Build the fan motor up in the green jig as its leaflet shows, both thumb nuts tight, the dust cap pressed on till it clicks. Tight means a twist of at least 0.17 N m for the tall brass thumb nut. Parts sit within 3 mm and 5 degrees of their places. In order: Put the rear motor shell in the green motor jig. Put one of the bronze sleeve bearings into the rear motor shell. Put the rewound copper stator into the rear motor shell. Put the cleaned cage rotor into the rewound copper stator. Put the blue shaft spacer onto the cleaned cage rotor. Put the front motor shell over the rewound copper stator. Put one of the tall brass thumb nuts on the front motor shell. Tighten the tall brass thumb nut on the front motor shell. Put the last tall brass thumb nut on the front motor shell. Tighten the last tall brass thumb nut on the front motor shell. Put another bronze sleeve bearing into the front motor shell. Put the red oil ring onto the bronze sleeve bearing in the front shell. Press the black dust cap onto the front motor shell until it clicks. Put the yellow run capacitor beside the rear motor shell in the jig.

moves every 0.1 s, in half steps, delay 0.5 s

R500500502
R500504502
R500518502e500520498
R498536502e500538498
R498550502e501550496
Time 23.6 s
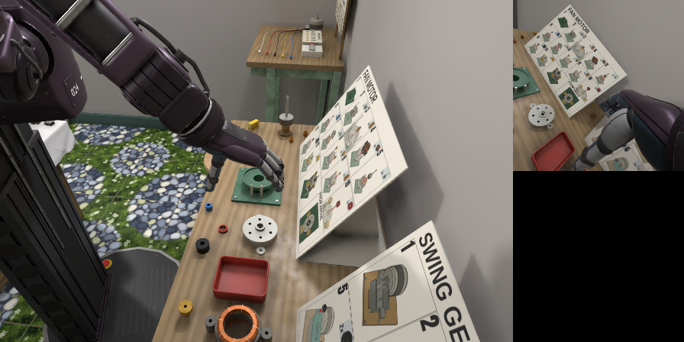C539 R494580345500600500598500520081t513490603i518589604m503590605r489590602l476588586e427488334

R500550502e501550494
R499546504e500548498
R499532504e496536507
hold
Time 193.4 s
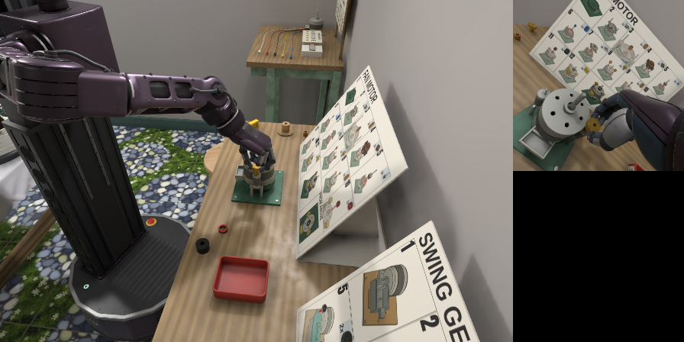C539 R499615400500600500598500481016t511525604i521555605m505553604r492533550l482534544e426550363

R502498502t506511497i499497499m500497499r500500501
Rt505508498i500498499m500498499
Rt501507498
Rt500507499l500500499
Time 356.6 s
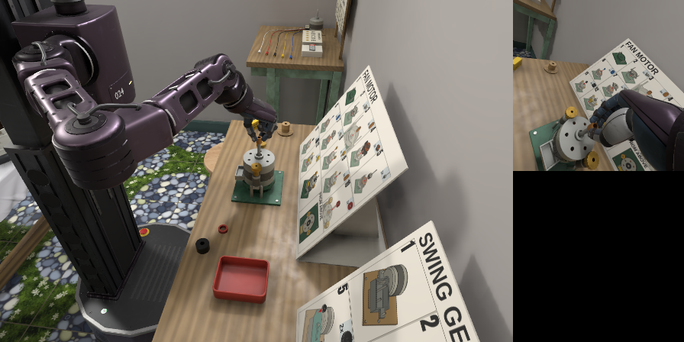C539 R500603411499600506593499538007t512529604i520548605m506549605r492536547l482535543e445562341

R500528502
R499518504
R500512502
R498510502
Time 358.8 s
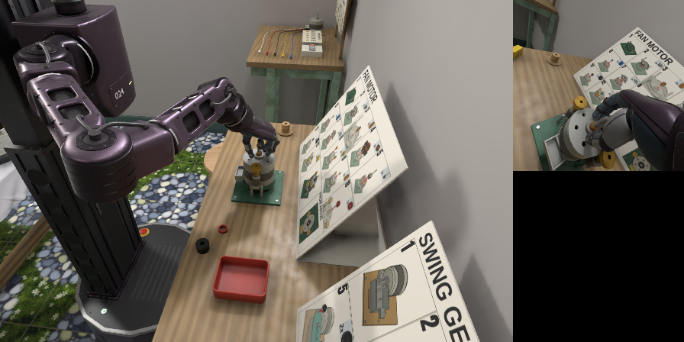C539 R500614411499600506593499538026t512521605i520559605m506560605r492534551l482533546e445569341

R500480502l501500502e498484498
R500460502e500470498
R497440503l500500501
R497430503
R500428502
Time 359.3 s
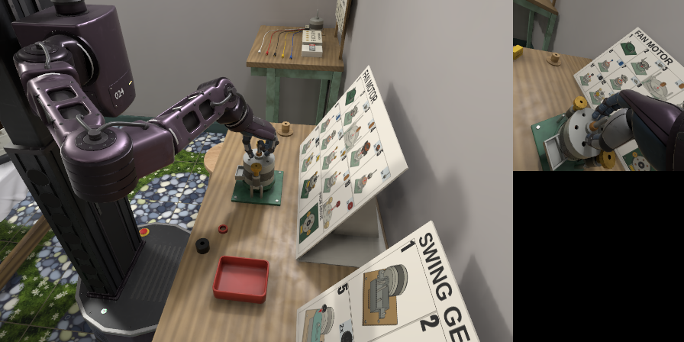C539 R500614411499600506593499538024t512521605i520558605m506557605r492534555l482533548e445568341

R500442502
R498466502
hold
hold
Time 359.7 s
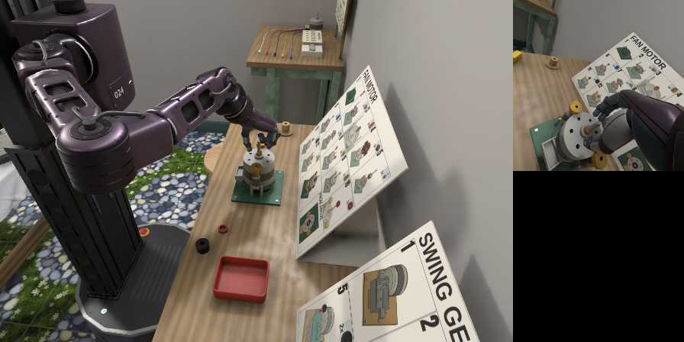C539 R500607411499600506593499538034t513516605i520563605m506562605r492534556l482533550e445564341

hold
hold
hold
R501502504
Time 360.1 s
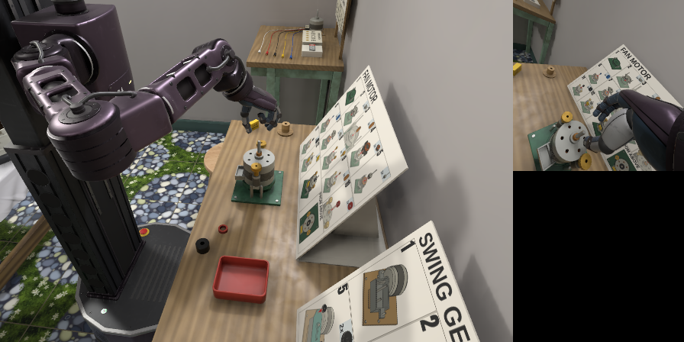C539 R500596411499600506593499538034t513516605i520563605m506562605r492534556l482533550e445558341

hold
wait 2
B499500500
B490501499
B477503498
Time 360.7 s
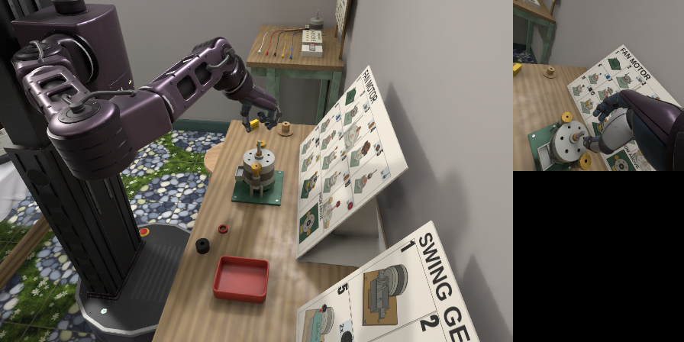C539 R500596411499600506593499538034t513516605i520563605m506562605r492534556l482533550e445558342

B466505498
B465505498
B475504499
hold
hold
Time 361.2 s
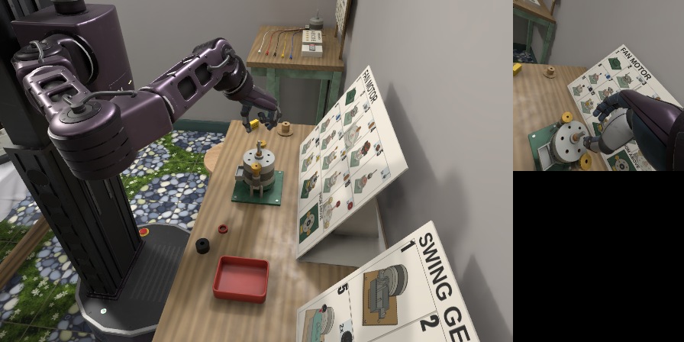C539 R500596412498600506593499538034t513516605i520563605m506562605r492534556l482533550e444559342

hold
hold
hold
hold
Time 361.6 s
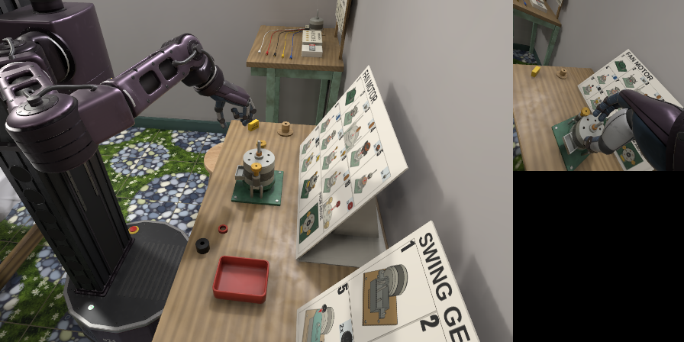C539 R485595415500600506593498537034t513516605i520563605m506562605r492534556l482533550e431559345

hold
hold
R497498485
R491500465
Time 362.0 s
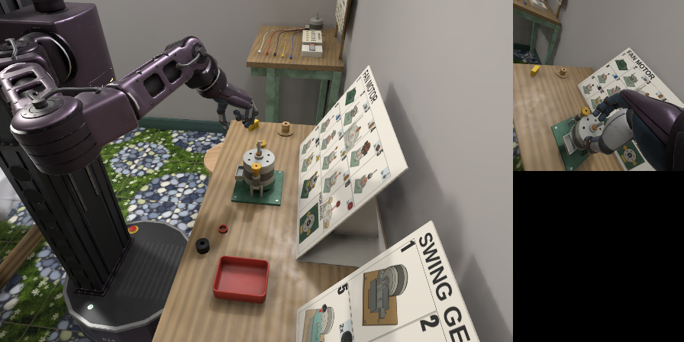C539 R487596414498600506593499537034t513516605i520563605m506562605r492534556l482533550e431559345

R488510442498500498500
R485522427
R486536417497498497500
R485546413
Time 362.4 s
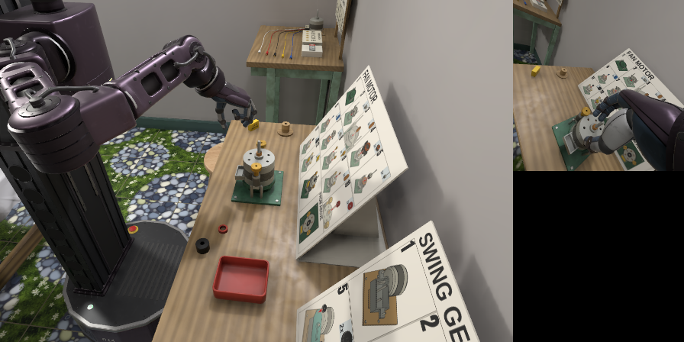C539 R486596415499600506593499537034t513516605i520563605m506562605r492534556l482533550e431559345

R484556415
R483564418497500497500
R486574425
R490580436497500497500
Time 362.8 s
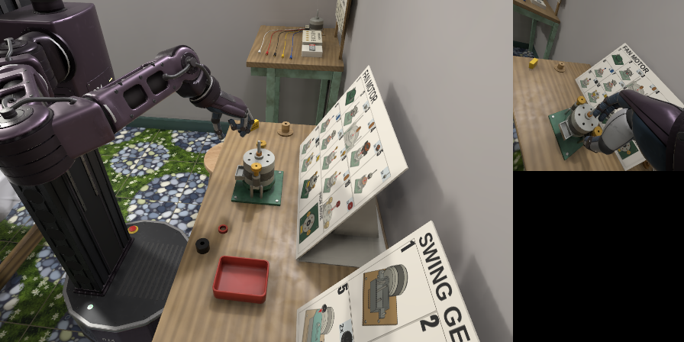C539 R484598404500600505593498537034t513516605i520563605m506562605r492534556l482533550e422560339

R492582453
R495576468497500497500
R495560485
R497542493
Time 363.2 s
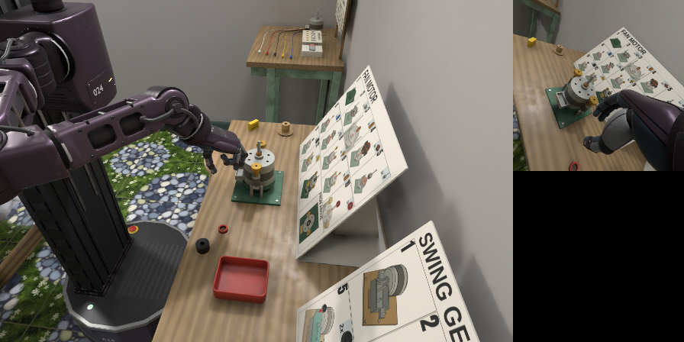C539 R481609386501600504592498538034t513516605i520563605m506562605r492534556l482533550e408565333

R498522500
hold
hold
hold
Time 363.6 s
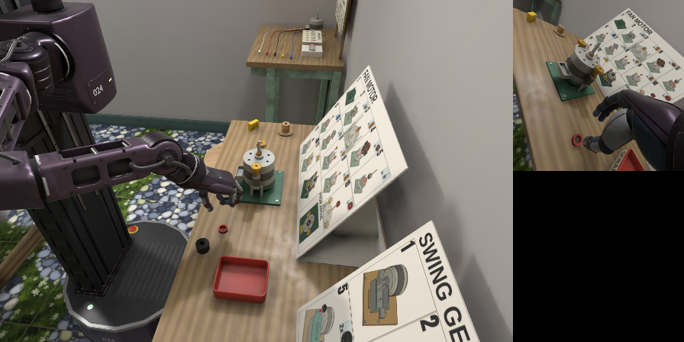C539 R480625376503600502592497538034t513516605i520563605m506562605r492534556l482533550e401569331

hold
R502522502500498500500e506500501
R502542502
R502546500
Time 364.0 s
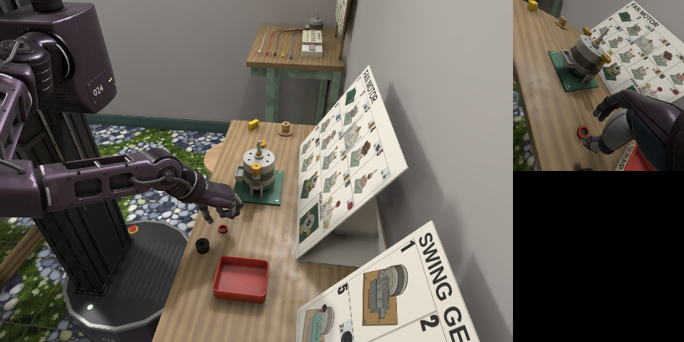C539 R479631375503600501592497538034t513516605i520563605m506562605r492534556l482533550e401570332

R500538502
R500522502
hold
hold
hold
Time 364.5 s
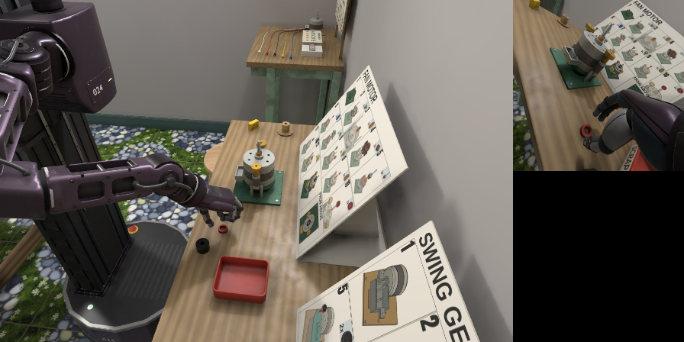C539 R480635375503600502592497539034t513516605i520563605m506562605r492534556l482533550e403571332

hold
Rt500512500i500489500m500489500
hold
R500502500t500505500i500499500m500499500
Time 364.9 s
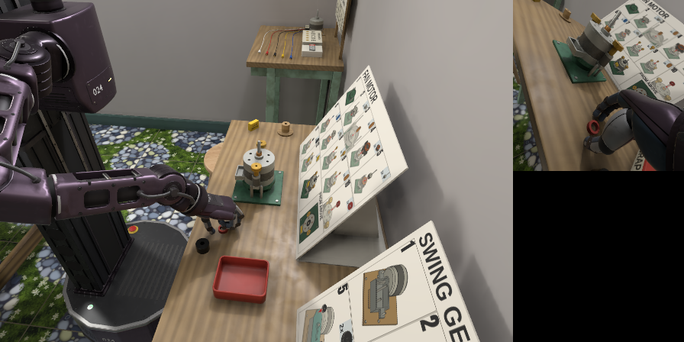C539 R480639375503600501592497539034t512516604i520563605m506562605r492534556l482533550e404573333

Rt501511497i500498499m500497498r500500498l501500499
Rt501514496i499495498m499495497l501500498
R502502502t501514496m499493498r500500497
Rt501511497i499494499l500500498
Rm500495499r500500498l500500498
Rr500500498
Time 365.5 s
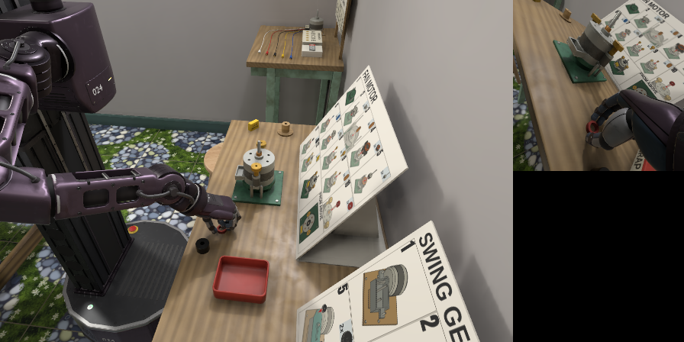C539 R479639375503600501592497539019t512522605i520554605m506554606r492534556l482533550e404573333

Rr500500498l500500498
hold
Rr500500498l500501498
hold
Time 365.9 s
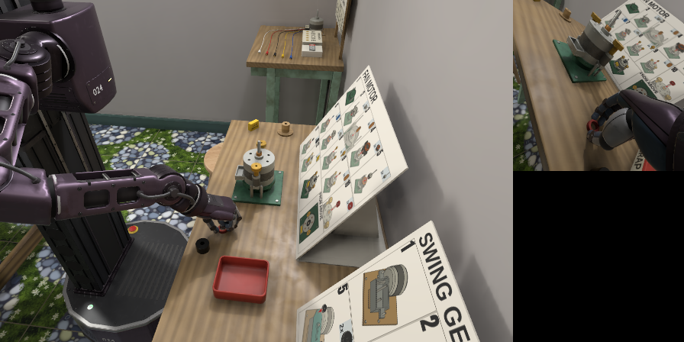C539 R480640374503600501592497539016t513526604i520554605m505553605r492534553l483533548e404573333

Rr500500498l500501498
hold
hold
Rt500511497r499501499l500501499
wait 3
R501480504r500501499
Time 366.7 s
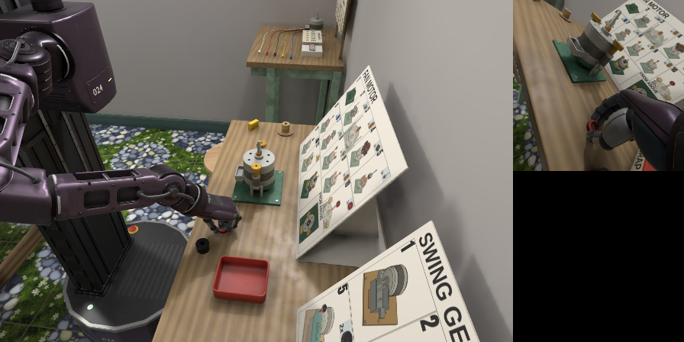C539 R480640374503600502592497539016t513526604i520554605m505553605r492534548l482535543e404573333

R503456507
R507428514
R511414523
R518406537
R524408548
R530412560e552476516
R534420567e559472519
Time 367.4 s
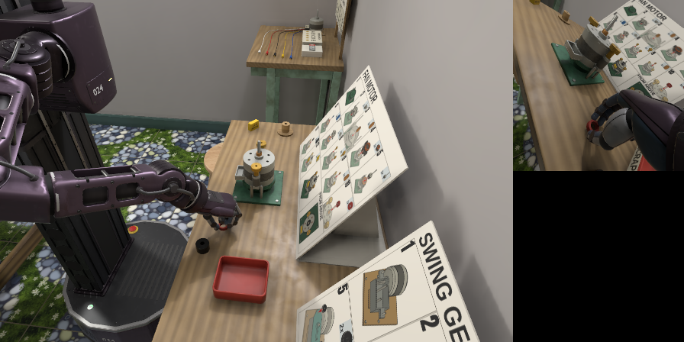C539 R480636375503600502592497539015t512526604i520554605m505553605r491535547l482535542e403572332

R539426572
R540434578
R542446581
R542458581
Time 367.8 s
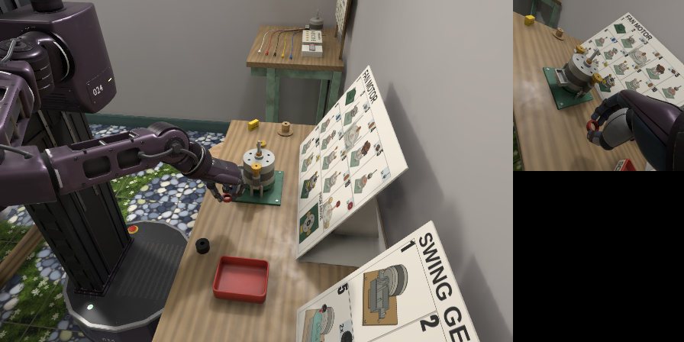C539 R483618381503600501592496539015t512526604i520554605m505553605r491536547l482535542e407567333

R536476569
R528496557
R517512536
R508522520
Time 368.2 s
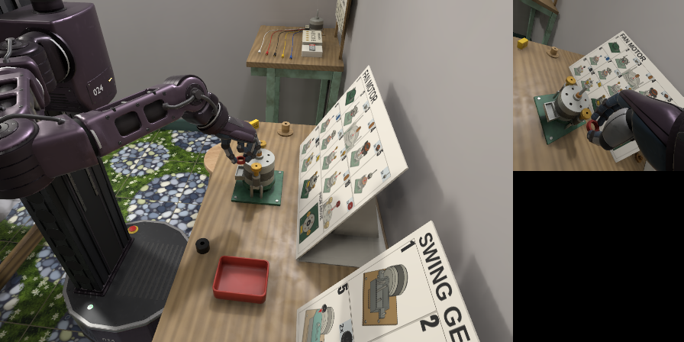C539 R491603395503600502592497539015t512526604i520554605m505553605r491536547l482535542e420562338

R503516507
R499508504
hold
hold
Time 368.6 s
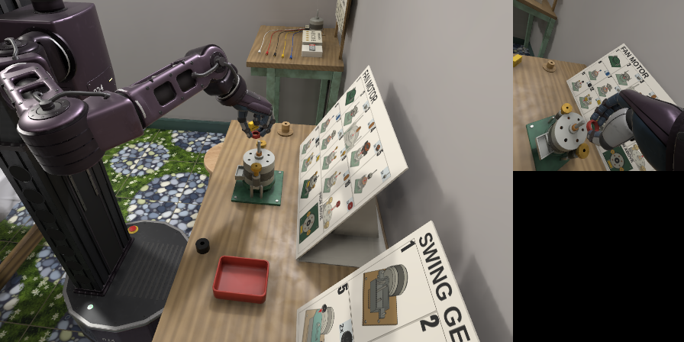C539 R499598409503600501592497539015t512526604i520554605m505553605r491536547l482535542e433560347

hold
R498510502
R498524502
R497534503e500508500
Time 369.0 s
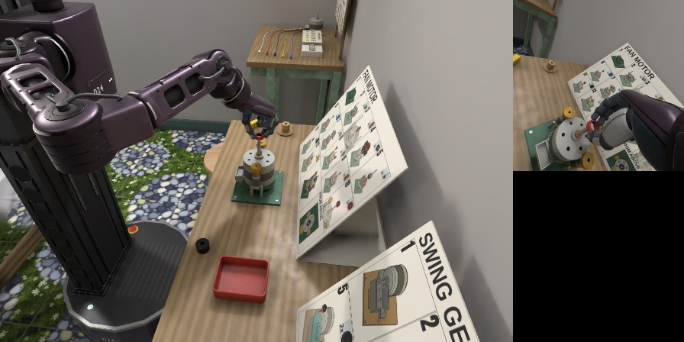C539 R500601411503600502592497539015t512526604i520554605m505553605r491536547l482535542e435562349

R499538504e502510502
R500532502
R498526502
R498516502
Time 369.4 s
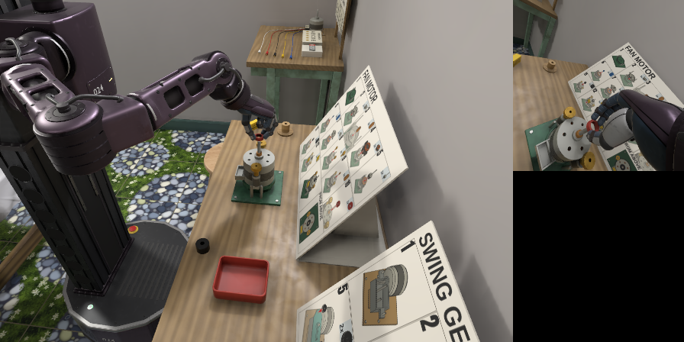C539 R500601411503600502592497539015t512526604i520554605m505553605r491536547l482535542e435562349

R500508502
R500502502i499494498r500501500
R499502504
R497502503
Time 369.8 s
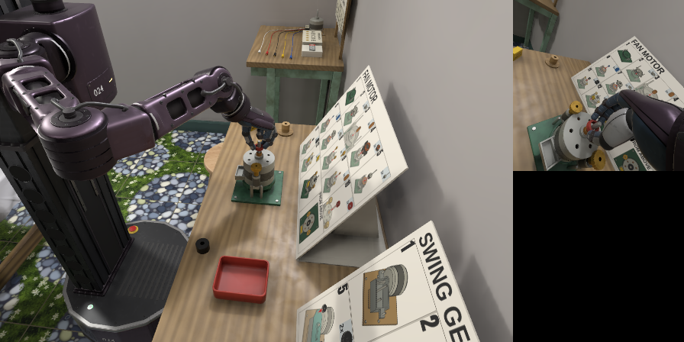C539 R500609412503600502592497539015t512526604i520554605m505553605r491536547l482535542e435565349

R498502502
hold
R500502502
R500506502
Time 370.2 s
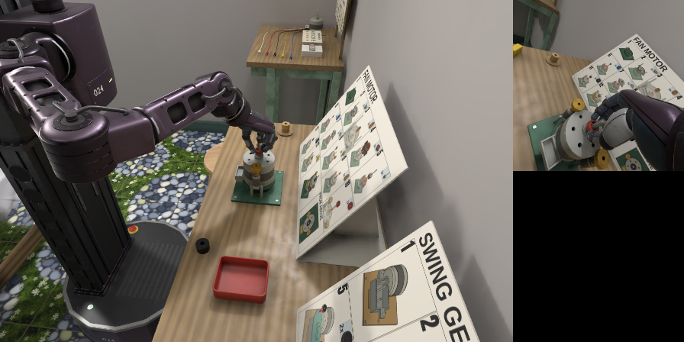C539 R500611412503600502592497539015t512526604i520554605m505553605r492536547l482535542e435566349

R500510502
hold
hold
hold
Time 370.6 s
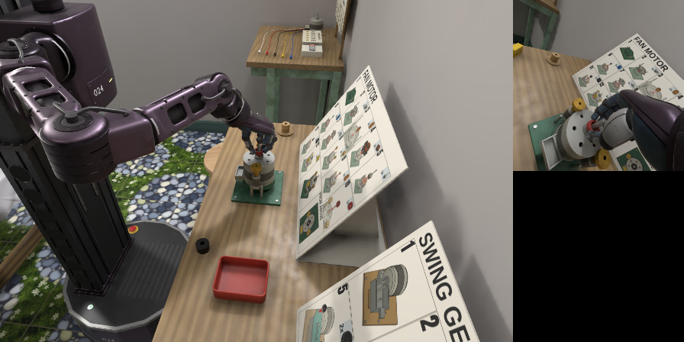C539 R500612412503600502592497539015t512526604i520554605m505553605r492536547l482535542e435566349

Rt501505499i500497499m500497499
Rt500499500i500499500m500499500
Rt500498500i500502500m500502500
Rt500496500i500504500m500505500
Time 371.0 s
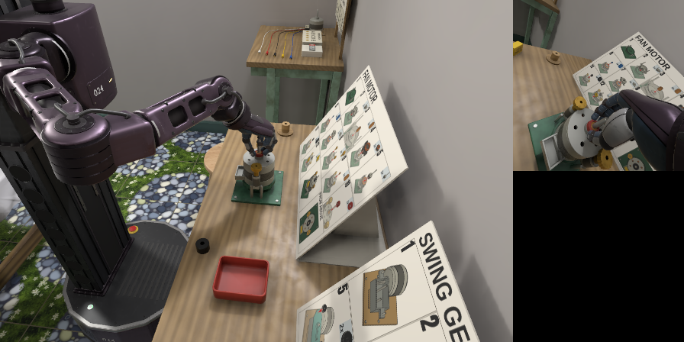C539 R500613411503600502592497539015t512526604i520554605m505553605r492536547l482535542e435567349

Rt500495500i500507500m500507500r500500501l500499501
Rt500495500i500505500r500497503l500498504
Ri500502500r500499504l500499503
Rr500498504l501498503
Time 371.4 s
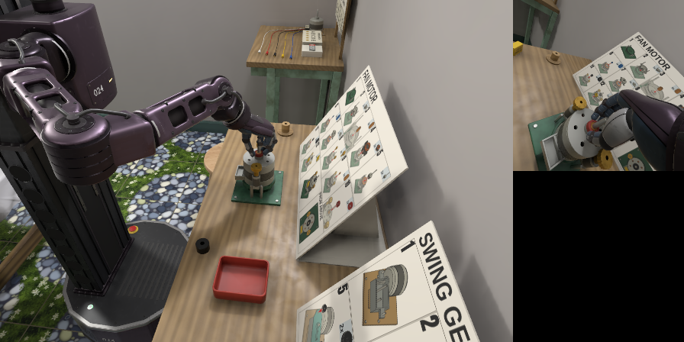C539 R500613412503600502592497539017t512525604i520554605m505553605r492536547l482535542e435567349

Rr500500505l501499504
hold
hold
R498478502t501494500i500506500m500506500r500500502l500500501
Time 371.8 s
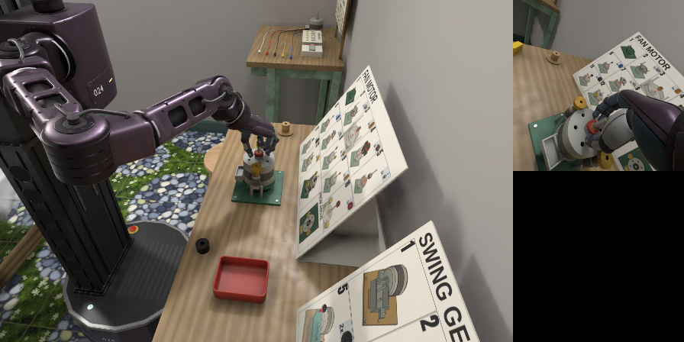C539 R500613412503600502592497539029t512519604i520561605m505560605r492535549l482534545e435567349

R498454502l500500501
R496432501498498500500
R493426496498496500500t500498500
R487432483500492500500
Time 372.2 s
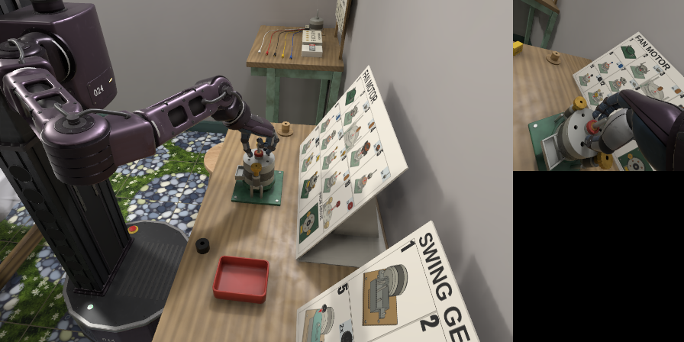C539 R500613412503600502592497539030t512518604i520560605m505561605r492534554l482532549e435567349

R479446467500488502500
R465468445500484502500
R453488426500482502500
R447510417500480502500
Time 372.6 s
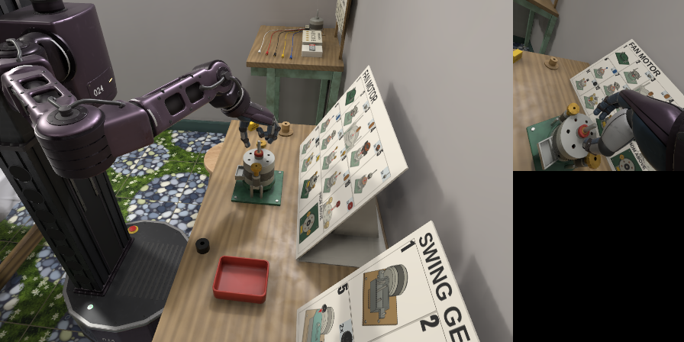C539 R500604411503600501592497540041t513513604i520566605m505566605r492534556l482532550e435564348

R445524414498478502500e411506456
R447538415498478502500
R449546417500478502500
R450554421500478502500
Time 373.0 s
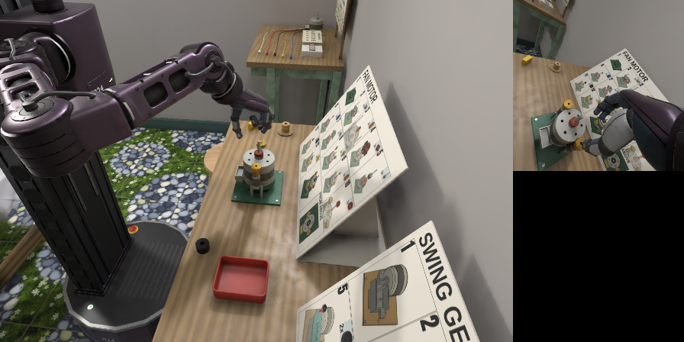C539 R494594403502600501588497548042t513512604i520566605m505567605r492534556l482532550e429559344

R451560424498478502500
R454568428498478502500
R459574436498478502500
R468576448498480502500
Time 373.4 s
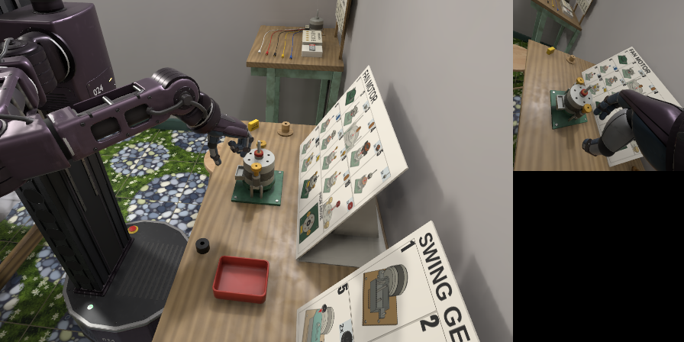C539 R484600385502600501580498560042t513512604i520566605m505567605r492534556l482532550e412561334

R478574460498482502500
R487560477498488500500
R492542490498492500500
R497522497
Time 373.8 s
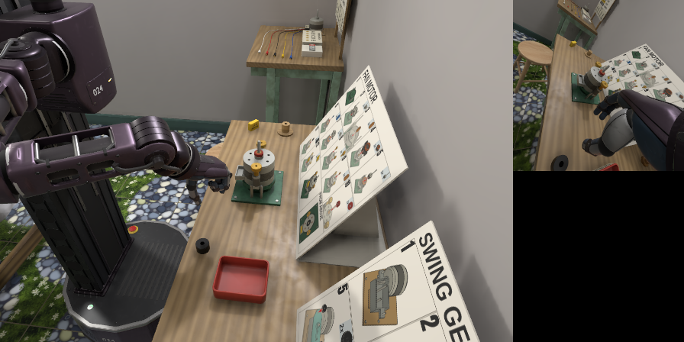C539 R474613370501600501570499572042t513512604i520566605m505567605r492534556l482532550e398564330

hold
R500500502
hold
hold
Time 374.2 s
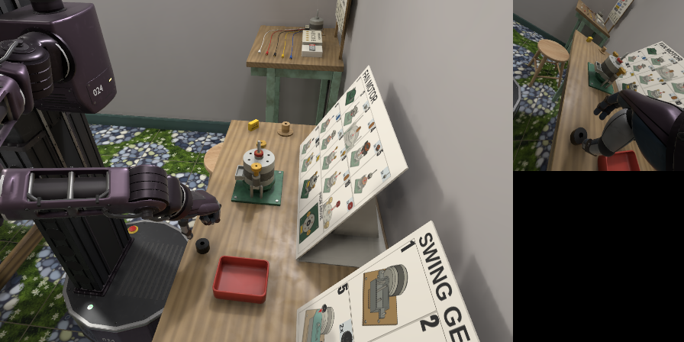C539 R470626362501600500561500579042t513512604i520566605m505567605r492534556l482532550e394567330

R502520502502500500500
R502542500
R502550500
R502540500
R500522502
hold
